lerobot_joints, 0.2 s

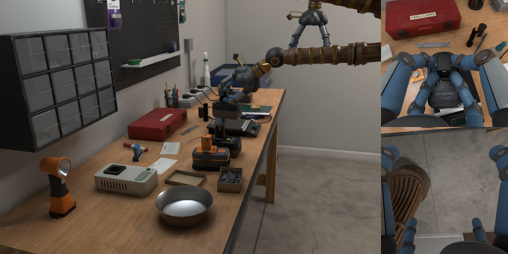R joints -15 105 81 119 76 91 -147, 456 -580 350, 5 0 -100, -75 -66 -4, 195, tips 0 -110 179, 109 0 179, 0 109 179, -109 0 179. L joints -85 75 91 84 -59 -37 115, 796 -277 179, 77 -17 -61, 27 -79 55, 33, tips 0 27 178, 25 -5 176, 3 -26 177, -25 3 177. Torso joints 420. Camera 449 1108 520, 34 -88 -32, -94 -34 -5
{"right_j1.pos": -15.3, "right_j2.pos": 104.5, "right_j3.pos": 80.5, "right_j4.pos": 119.4, "right_j5.pos": 75.8, "right_j6.pos": 91.4, "right_j7.pos": -146.5, "right_grip.pos": 100, "right_thumb_x.pos": 0.0, "right_thumb_y.pos": -109.6, "right_thumb_z.pos": 178.9, "right_index_x.pos": 109.4, "right_index_y.pos": 0.0, "right_index_z.pos": 179.0, "right_middle_x.pos": 0.0, "right_middle_y.pos": 109.4, "right_middle_z.pos": 179.0, "right_ring_x.pos": -109.4, "right_ring_y.pos": 0.0, "right_ring_z.pos": 179.0, "left_j1.pos": -84.8, "left_j2.pos": 74.9, "left_j3.pos": 90.5, "left_j4.pos": 84.3, "left_j5.pos": -59.1, "left_j6.pos": -37.2, "left_j7.pos": 114.5, "left_grip.pos": 17, "left_thumb_x.pos": 0.0, "left_thumb_y.pos": 26.7, "left_thumb_z.pos": 177.7, "left_index_x.pos": 24.9, "left_index_y.pos": -4.6, "left_index_z.pos": 176.5, "left_middle_x.pos": 2.8, "left_middle_y.pos": -25.9, "left_middle_z.pos": 176.9, "left_ring_x.pos": -24.7, "left_ring_y.pos": 2.6, "left_ring_z.pos": 176.6, "t1.pos": 420.5}

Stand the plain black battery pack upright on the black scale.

{"right_j1.pos": -15.3, "right_j2.pos": 104.6, "right_j3.pos": 80.5, "right_j4.pos": 119.4, "right_j5.pos": 75.8, "right_j6.pos": 91.4, "right_j7.pos": -146.6, "right_grip.pos": 100, "right_thumb_x.pos": 0.0, "right_thumb_y.pos": -109.6, "right_thumb_z.pos": 178.9, "right_index_x.pos": 109.4, "right_index_y.pos": 0.0, "right_index_z.pos": 179.0, "right_middle_x.pos": 0.0, "right_middle_y.pos": 109.4, "right_middle_z.pos": 179.0, "right_ring_x.pos": -109.4, "right_ring_y.pos": 0.0, "right_ring_z.pos": 179.0, "left_j1.pos": -83.6, "left_j2.pos": 74.3, "left_j3.pos": 90.3, "left_j4.pos": 80.9, "left_j5.pos": -58.4, "left_j6.pos": -36.4, "left_j7.pos": 114.6, "left_grip.pos": 9, "left_thumb_x.pos": 0.5, "left_thumb_y.pos": 5.8, "left_thumb_z.pos": 165.8, "left_index_x.pos": 0.9, "left_index_y.pos": 14.8, "left_index_z.pos": 161.5, "left_middle_x.pos": -10.1, "left_middle_y.pos": 0.1, "left_middle_z.pos": 160.9, "left_ring_x.pos": -0.7, "left_ring_y.pos": -15.5, "left_ring_z.pos": 160.6, "t1.pos": 420.7}
